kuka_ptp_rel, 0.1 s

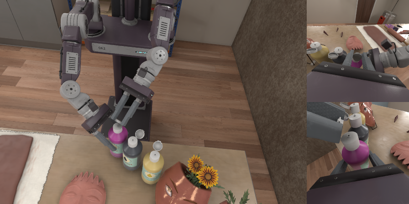R joints -6 67 58 68 46 75, 651 50 86, 34 71 -62, 90 -43 1, 72. L joints -4 33 101 110 23 53, 638 53 207, 72 -42 -55, -50 -86 0, 32. Torso joints 719. Camera 1074 141 836, -65 3 -76, -6 99 9

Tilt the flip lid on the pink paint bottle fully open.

R: PTP_REL {A1 0.00, A2 0.06, A3 -0.11, A4 -0.05, A5 0.02, A6 0.08}
R: GRIP(62.1)
L: PTP_REL {A1 0.25, A2 -0.29, A3 1.02, A4 1.23, A5 0.42, A6 -1.54}
L: GRIP(27.3)
